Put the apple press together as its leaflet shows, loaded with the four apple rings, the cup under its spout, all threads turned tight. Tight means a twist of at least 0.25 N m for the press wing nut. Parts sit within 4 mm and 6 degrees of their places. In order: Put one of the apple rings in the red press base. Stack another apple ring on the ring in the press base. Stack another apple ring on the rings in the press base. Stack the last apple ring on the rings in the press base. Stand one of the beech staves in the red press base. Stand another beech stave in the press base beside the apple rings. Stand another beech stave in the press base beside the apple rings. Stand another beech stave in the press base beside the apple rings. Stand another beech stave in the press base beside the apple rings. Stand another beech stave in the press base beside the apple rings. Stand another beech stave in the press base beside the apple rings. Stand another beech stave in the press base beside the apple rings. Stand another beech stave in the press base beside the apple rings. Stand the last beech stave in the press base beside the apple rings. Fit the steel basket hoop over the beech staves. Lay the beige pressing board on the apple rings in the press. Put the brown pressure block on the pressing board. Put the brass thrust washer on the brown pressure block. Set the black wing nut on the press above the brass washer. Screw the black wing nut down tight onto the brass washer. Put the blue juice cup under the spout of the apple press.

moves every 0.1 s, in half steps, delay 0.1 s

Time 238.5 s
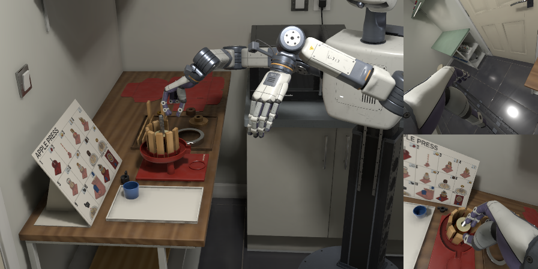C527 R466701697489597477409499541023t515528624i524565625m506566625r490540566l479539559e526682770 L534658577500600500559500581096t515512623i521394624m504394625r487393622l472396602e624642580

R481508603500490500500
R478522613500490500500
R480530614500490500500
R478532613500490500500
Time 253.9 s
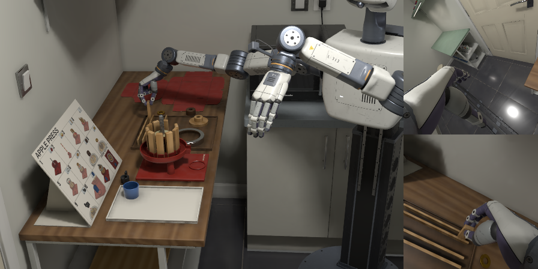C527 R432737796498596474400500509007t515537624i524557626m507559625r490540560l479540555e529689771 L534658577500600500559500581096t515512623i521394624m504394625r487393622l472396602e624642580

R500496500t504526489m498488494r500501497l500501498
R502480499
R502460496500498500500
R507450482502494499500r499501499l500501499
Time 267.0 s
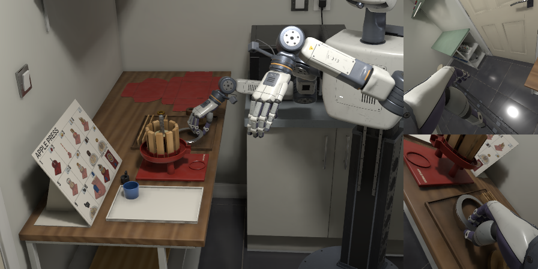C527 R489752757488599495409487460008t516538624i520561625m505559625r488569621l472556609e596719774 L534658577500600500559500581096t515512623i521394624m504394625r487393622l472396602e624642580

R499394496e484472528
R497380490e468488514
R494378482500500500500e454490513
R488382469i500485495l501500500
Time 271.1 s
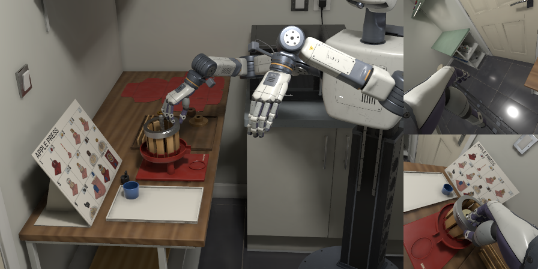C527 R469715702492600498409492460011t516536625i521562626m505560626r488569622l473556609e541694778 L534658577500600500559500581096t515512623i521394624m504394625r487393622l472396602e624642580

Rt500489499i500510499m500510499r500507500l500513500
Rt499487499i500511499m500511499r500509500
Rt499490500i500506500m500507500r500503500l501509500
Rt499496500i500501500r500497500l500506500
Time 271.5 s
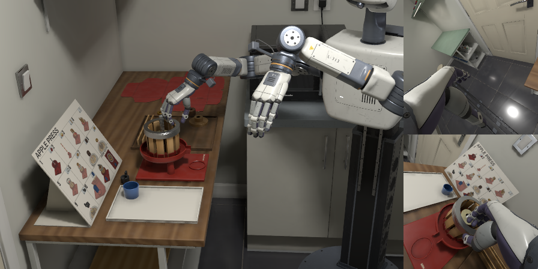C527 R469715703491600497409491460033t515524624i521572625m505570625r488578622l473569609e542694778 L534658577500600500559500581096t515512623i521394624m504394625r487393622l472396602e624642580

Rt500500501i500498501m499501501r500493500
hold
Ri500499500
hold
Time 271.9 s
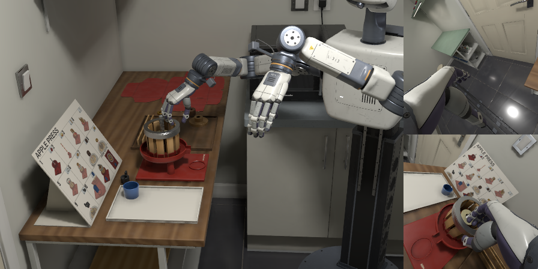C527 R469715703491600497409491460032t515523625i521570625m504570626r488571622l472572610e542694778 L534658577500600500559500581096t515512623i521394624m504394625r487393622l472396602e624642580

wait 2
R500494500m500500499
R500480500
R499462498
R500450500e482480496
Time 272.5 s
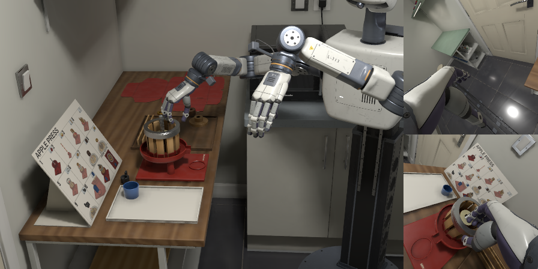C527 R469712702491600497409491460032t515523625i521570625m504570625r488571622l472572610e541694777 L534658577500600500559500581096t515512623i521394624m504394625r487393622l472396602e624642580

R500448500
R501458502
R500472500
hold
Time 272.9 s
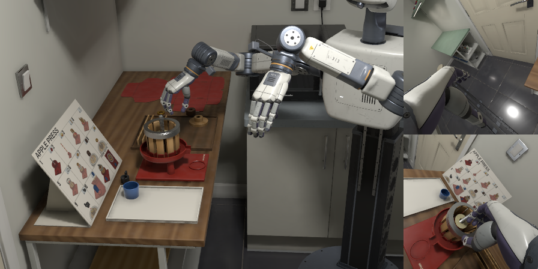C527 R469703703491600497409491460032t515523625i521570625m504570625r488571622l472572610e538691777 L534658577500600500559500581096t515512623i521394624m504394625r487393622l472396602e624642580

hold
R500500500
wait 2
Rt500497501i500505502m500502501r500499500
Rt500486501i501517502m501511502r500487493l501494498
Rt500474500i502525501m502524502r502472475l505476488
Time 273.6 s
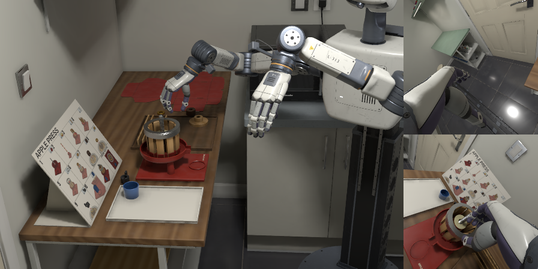C527 R469703702491600498409491460036t515522625i521573626m504571625r488570621l472572610e537691776 L534658577500600500559500581096t515512623i521394624m504394625r487393622l472396602e624642580

Rt500469498i502529497m502531500r502472458l507467469
Rt500477497i502520497m502525498r503484455l505476459
Rm501514498r501496470l501490463
Rl500500481
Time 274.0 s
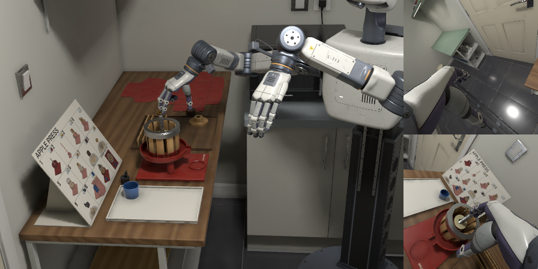C527 R469703702491600498409491460096t515490624i523604625m506603626r490540574l479539573e537691776 L534658577500600500559500581096t515512623i521394624m504394625r487393622l472396602e624642580

Ri500501500r500500495l500500493
R500500503t500510501i500495501m500494500l501500498
R502500509t500517501i500488501m500488500
R503504520i500489500m500488500l500500499
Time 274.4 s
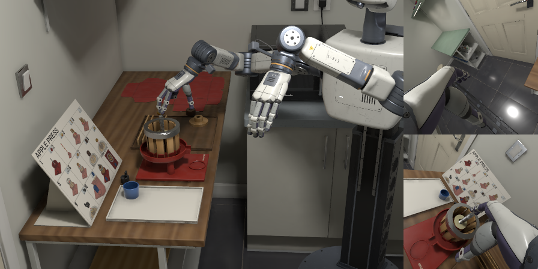C527 R469703703491600498409491460094t515493624i524601626m506603625r490540566l479539561e538691777 L534658577500600500559500581096t515512623i521394624m504394625r487393622l472396602e624642580

R509516544502500499500t500513500i500493499m500488500
R513530566500500497500i500492499m500488500
R518540585500500497500t500508500i500488500m500488500
R518544595500500497500t500506500i500488500m500490500e583538522
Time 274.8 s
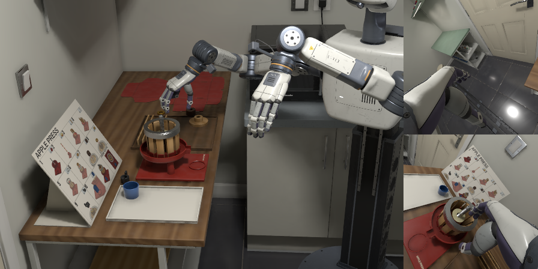C527 R470706712492600498409492460064t515509624i524589625m506587625r490540566l479539560e547698780 L534658577500600500559500581096t515512623i521394624m504394625r487393622l472396602e624642580

R519548599i500495500m500495500e588532523
R519546599500500497500t500501500m500499500e579542507
R519548599502500496500t500506500i500497500m500497500r500500499l500500499e571552493
R517546598t500499500i500499500m500499500r500501500e564542491
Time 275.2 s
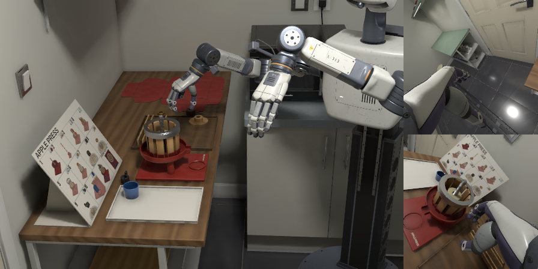C527 R474715732494600498409494460052t515514624i524581625m506580625r490540566l478539560e563706781 L534658577500600500559500581096t515512623i521394624m504394625r487393622l472396602e624642580

R519548599502500496500t500508499i500495499m500495499r500501499
R520548598t500498500i500499500m500501500r500500501l501500500
R520546598t500499500i500501500m500501500
R520546598500500497500i500502501
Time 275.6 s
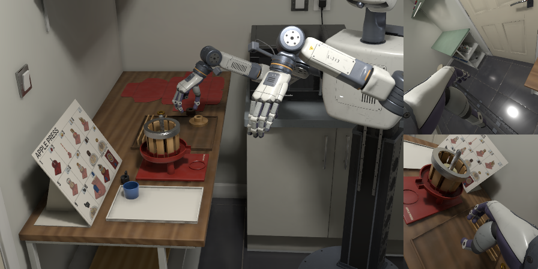C527 R478725751496600499409496460045t515518624i524577625m506578625r490540566l479539559e575710781 L534658577500600500559500581096t515512623i521394624m504394625r487393622l472396602e624642580

R519546599502500496500i500501500
R517548601
R519548599503500498500
R520546598500500497500
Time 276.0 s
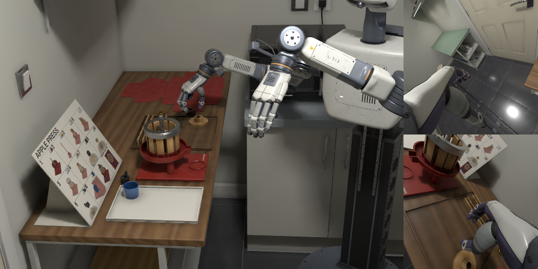C527 R482734770498600499409498459049t515515624i524579625m506579625r490540566l479539559e582710781 L534658577500600500559500581096t515512623i521394624m504394625r487393622l472396602e624642580

R516540586500500497500
R513536573
R509528551
R507520532502500499500
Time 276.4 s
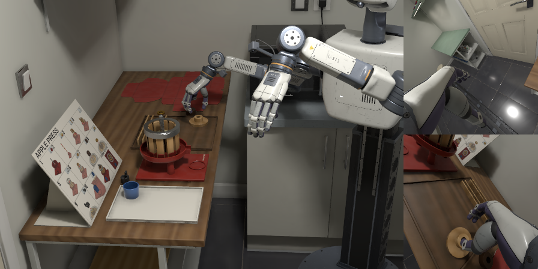C527 R485742787500600499409499459049t515515624i524579625m506579625r490540566l479539559e584710782 L534658577500600500559500581096t515512623i521394624m504394625r487393622l472396602e624642580

R504510515
R501504504
hold
hold
hold
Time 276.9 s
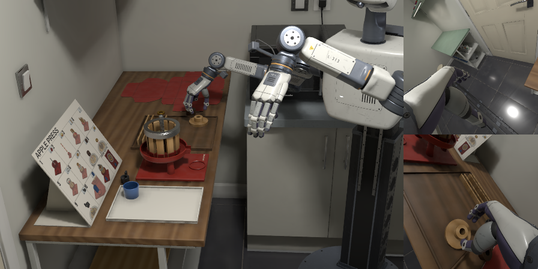C527 R486744790500600500409500459049t515515624i524579625m506579625r490540566l479539559e584710782 L534658577500600500559500581096t515512623i521394624m504394625r487393622l472396602e624642580

R500512500
R500526500
R500540500
R497542500
R499538498
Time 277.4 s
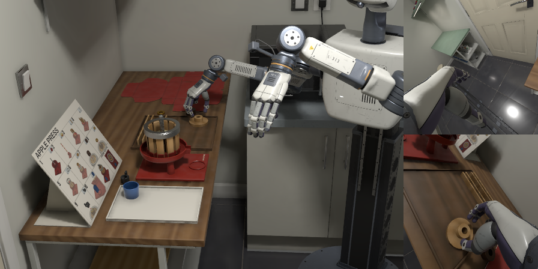C527 R485749790500600500409500459049t515515624i524579625m506579625r490540566l479539559e584712780 L534658577500600500559500581096t515512623i521394624m504394625r487393622l472396602e624642580

R500526500
R501514502
hold
hold
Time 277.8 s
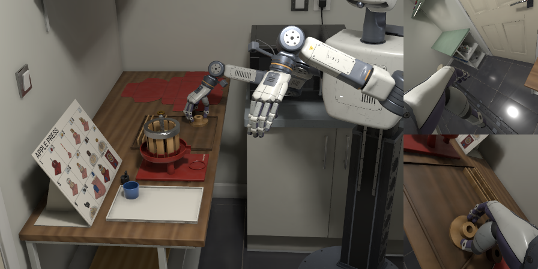C527 R485754790500600500409500459049t515515624i524579625m506579625r490540566l479539559e584713779 L534658577500600500559500581096t515512623i521394624m504394625r487393622l472396602e624642580

Rt500505500i500495500m500495500
hold
Ri500495500m500495500
Rt500504500i500495500m500495500
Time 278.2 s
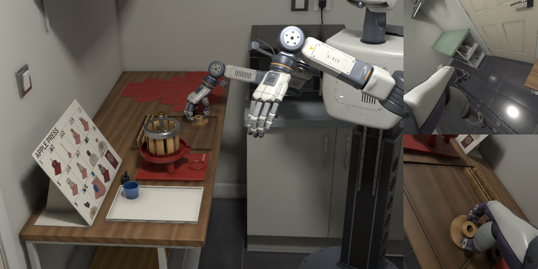C527 R485754790500600500409500459040t515520624i524574625m506574625r490540566l479539559e584713779 L534658577500600500559500581096t515512623i521394624m504394625r487393622l472396602e624642580

Ri500495500m500495500
Rt500503500i500495500m500495500
Rt500499500i500495500m500495500
Rt500503500i500499500m500499500
Rt501512498i499496499m500496498r500501498l500500498
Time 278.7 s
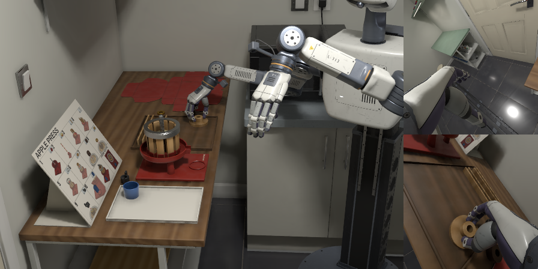C527 R485754790500600500409500459034t515520624i524569626m506569626r490540566l479539559e584713779 L534658577500600500559500581096t515512623i521394624m504394625r487393622l472396602e624642580

Rt502521495i499493498m500493497r500500497
Rt502522494i499491497m500491496l501500497
Rt502522494i499488497m500489496r500500497
Rt501521495r500500497l501501497
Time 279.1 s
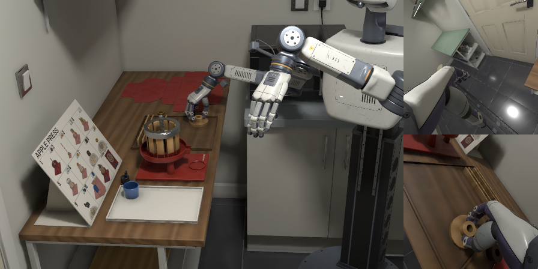C527 R485754790500600500409500459031t515524624i524569625m506569625r491540563l480539557e584713779 L534658577500600500559500581096t515512623i521394624m504394625r487393622l472396602e624642580

Rt501514497i499491498m500493498
Rr500500497l500500498
Ri499492498l500500498
R499488498r499500497l500500498
R499468498
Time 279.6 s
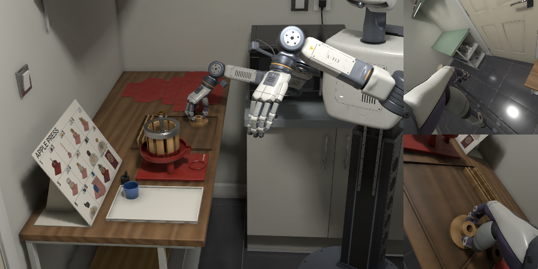C527 R485754790500600500409500459031t515523624i524569625m506569625r491540559l479540553e584713779 L534658577500600500559500581096t515512623i521394624m504394625r487393622l472396602e624642580

R496442488
R492420473r500501499l500501499
R485412451e477498503
R477420431e465508494
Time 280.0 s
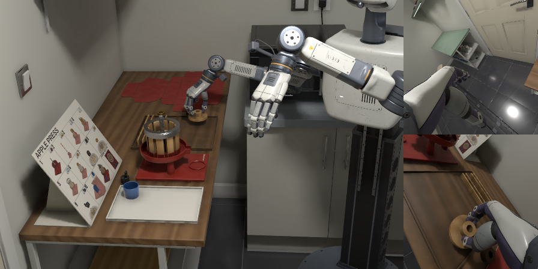C527 R484742786500600500409500459031t515523624i524569625m506569625r490540558l479540552e582710782 L534658577500600500559500581096t515512623i521394624m504394625r487393622l472396602e624642580

R470434415t501516496m500492498r500501499l500501499
R466442407t501518496i499490498m500491498
R467448402t501516496i499491498m500492498r500501499
R467448402t501515497i499492499m499493498r500501499
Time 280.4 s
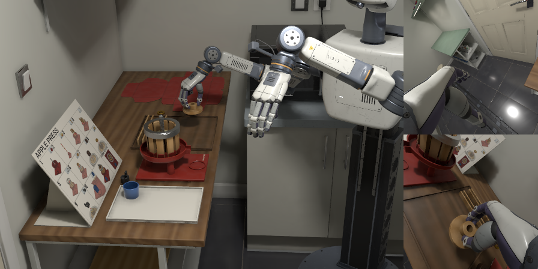C527 R479729770500600500409500459031t515523624i524569625m507569625r490541557l478541551e574710781 L534658577500600500559500581096t515512623i521394624m504394625r487393622l472396602e624642580

R468448403i498492498
R467446402r499502499
R465448403
R467448402
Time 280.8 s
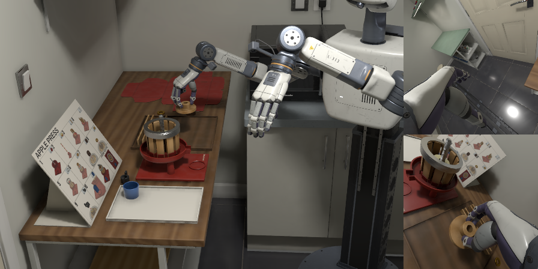C527 R472719751500600500409500459031t515523624i523569625m506568625r490543556l478542551e562707780 L534658577500600500559500581096t515512623i521394624m504394625r487393622l472396602e624642580

R467448404
R468448403
R467446402
R468448403
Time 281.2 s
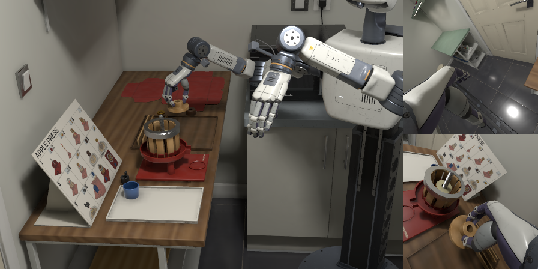C527 R466709732500600500409500459031t515523624i523569625m506568625r490543556l478542551e547700778 L534658577500600500559500581096t515512623i521394624m504394625r487393622l472396602e624642580

R467448404e421442480
R467448404e424434477
R469450408
R472452411
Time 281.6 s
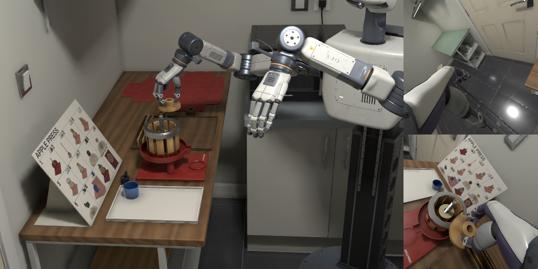C527 R459699713500600500409500459031t515523624i523569625m506568625r490543556l478542551e531688773 L534658577500600500559500581096t515512623i521394624m504394625r487393622l472396602e624642580

R475466426
R482486443
R488508464
R494524482498500501500
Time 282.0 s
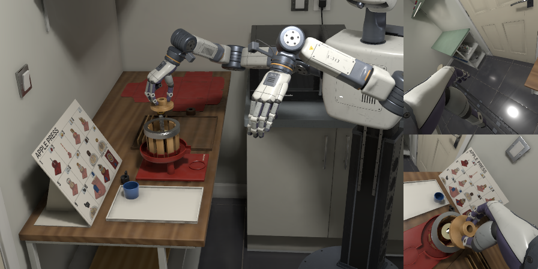C527 R455693699500600500409501459031t515523624i523569625m506568625r490543556l478542551e523679768 L534658577500600500559500581096t515512623i521394624m504394625r487393622l472396602e624642580

R498524494
hold
hold
hold
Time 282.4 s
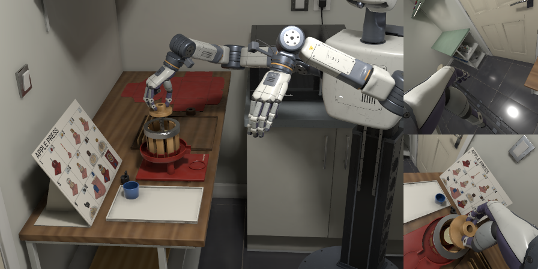C527 R454697698500600500409500459031t515523624i523569625m506568625r490543556l478542551e524680769 L534658577500600500559500581096t515512623i521394624m504394625r487393622l472396602e624642580

R499506498
R499512498503500500500
R499518498
R500520500
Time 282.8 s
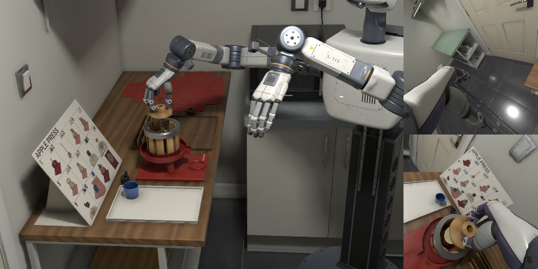C527 R454699698500600501409500459031t515523624i523569625m506568625r490543556l478542551e524680769 L534658577500600500559500581096t515512623i521394624m504394625r487393622l472396602e624642580

R500528500
R500536500
R500552500e512508509
R500562500e513508510
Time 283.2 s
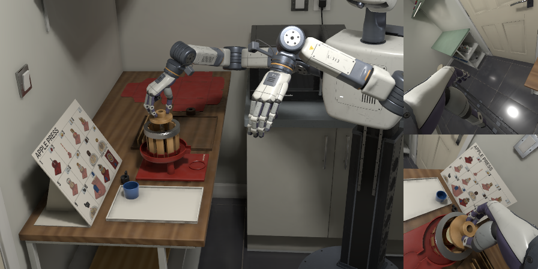C527 R454706697500600501409500459031t515523624i523569625m506568625r490543556l478542551e525682770 L534658577500600500559500581096t515512623i521394624m504394625r487393622l472396602e624642580

R500562500e513508510
R500552500t500515496i500492498e509510505
R500536500e506504505
R501526502
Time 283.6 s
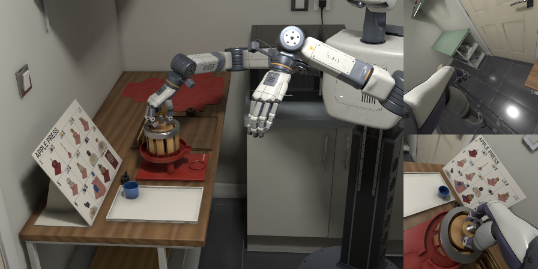C527 R454716698500600501409500459031t515523624i524569625m506568625r490543556l478542551e527683771 L534658577500600500559500581096t515512623i521394624m504394625r487393622l472396602e624642580

R500512500
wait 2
Rt500508499i499496500m500496499
Rt501500500i500500501m500499500
Rt500498500i500502500m500502500
Rt500496500i500504500m500504500
Rt500495500i500507499m500508500r500499502l500499501
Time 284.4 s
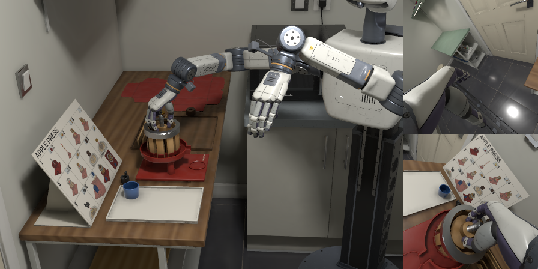C527 R454718697500600501409500459035t514520624i524570626m506570626r490543556l478542551e528683771 L534658577500600500559500581096t515512623i521394624m504394625r487393622l472396602e624642580

Rr501496504l501497503
Rt501498500r500499505l501498505
Rt501500500r500499503
Rr500500506l500500502
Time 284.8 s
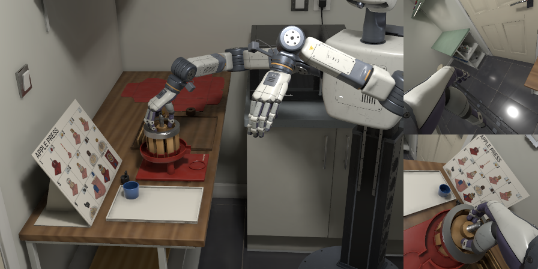C527 R454718698500600501409500459045t515516624i524576625m506576626r490541560l479539555e528683771 L534658577500600500559500581096t515512623i521394624m504394625r487393622l472396602e624642580

Rm501501499l500501503
R500492500r500499504
R500474500r500500502l500500503
R500450500
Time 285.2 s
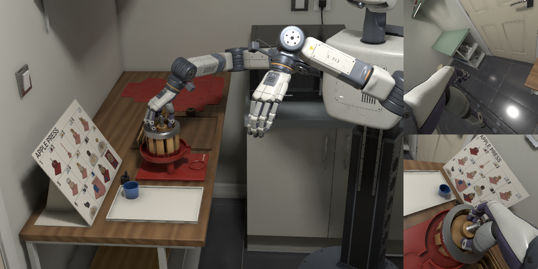C527 R454717698500600501409500459045t515517624i524576625m507577625r490540565l478540558e527683771 L534658577500600500559500581096t515512623i521394624m504394625r487393622l472396602e624642580

R500428500
R500422507m500499501
R503434520
R510462545t500495500i500505500m500505500
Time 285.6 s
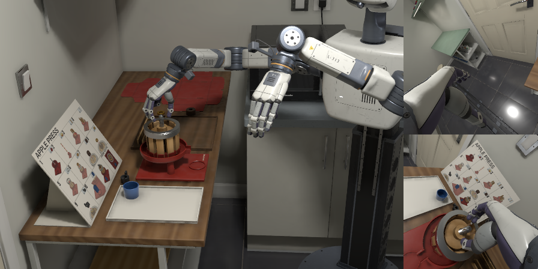C527 R454704698500600501409500459045t515517624i524576625m507577625r490540566l478539559e526682770 L534658577500600500559500581096t515512623i521394624m504394625r487393622l472396602e624642580

R515492575e540540522
R519520597e560554532
R519536607e567556531
R520544608e573556529
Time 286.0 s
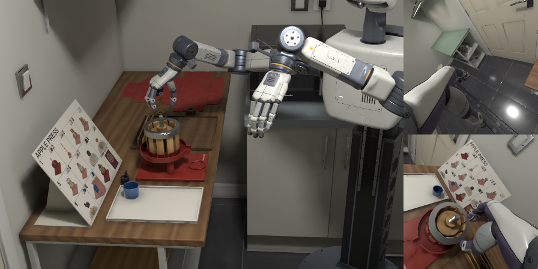C527 R457703713499600501409500459054t515512624i524581625m507582625r490540566l478539559e536691775 L534658577500600500559500581096t515512623i521394624m504394625r487393622l472396602e624642580

R520546608
R520548608
R520548608
R520548608
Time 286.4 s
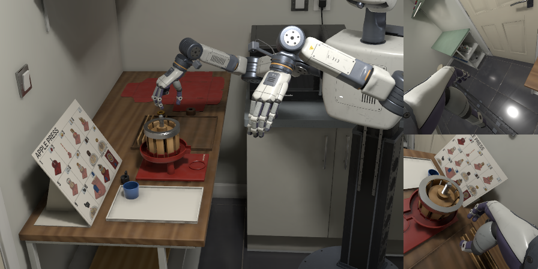C527 R461712734500600501409500459055t515512624i524581625m507582625r490540566l478539559e550701779 L534658577500600500559500581096t515512623i521394624m504394625r487393622l472396602e624642580

R520546608
R519544607e555516513
R520546608
R520546608
